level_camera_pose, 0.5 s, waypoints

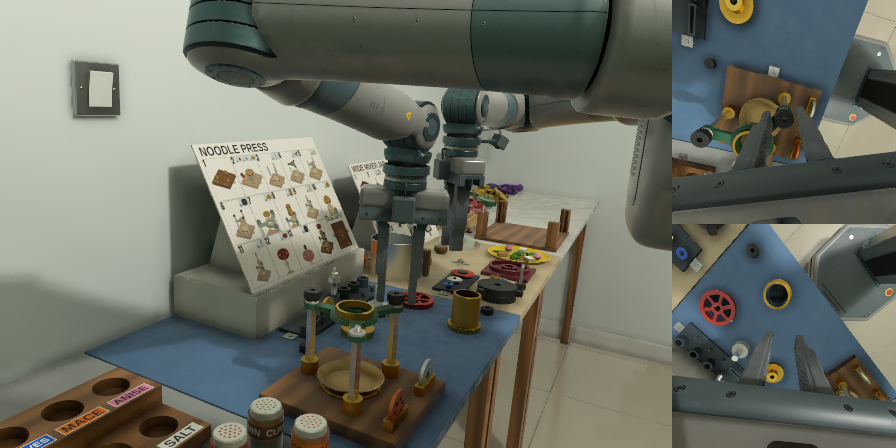R 237 258 1037, 1 100 0, 18 0 -98, 32. L 109 291 815, 0 100 0, 99 0 -11, 36. Base. Camera 449, 1 22 98, 100 -5 0
R559565509501600500518500402032 L527573454500600500599500489036 B500500500

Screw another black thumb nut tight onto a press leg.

L527573454500600500543500590036
